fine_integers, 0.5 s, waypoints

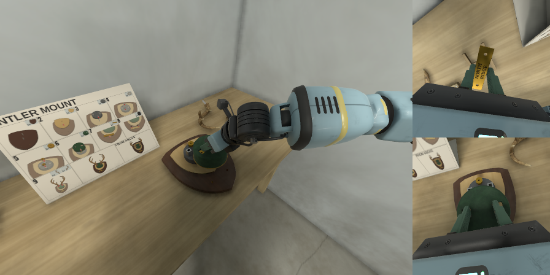R 536 -16 1013, 48 42 -77, 66 -75 -1, 50. L 335 681 1001, 0 0 -100, 2 -100 0, 27. Base. Head 0 42. Camera 174 0 1366, 74 0 -67, 0 -100 0
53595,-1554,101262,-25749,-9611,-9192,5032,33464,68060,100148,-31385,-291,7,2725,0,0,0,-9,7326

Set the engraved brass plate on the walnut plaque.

59298,3476,100560,-25680,-9771,-9261,3891,33475,68069,100155,-31391,-289,7,1645,-1,2,0,-3,7325
